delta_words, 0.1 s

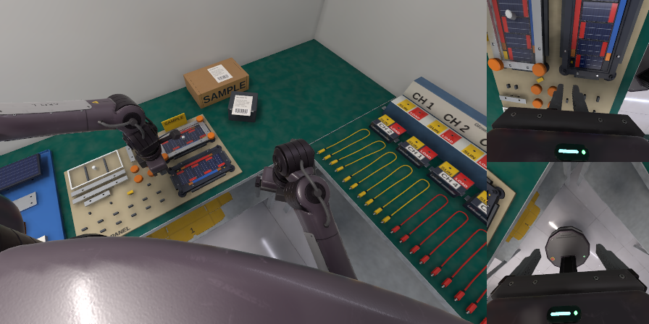R 102 576 235, 0 100 0, 98 0 -21, 110. L -283 645 368, -8 99 9, 51 12 -85, 17. Camera 718, 0 85 52, 100 0 0

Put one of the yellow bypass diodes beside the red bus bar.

R right 0 tipaway 0 L left 51 down 1 near 28 tipnear 3 tipright 2
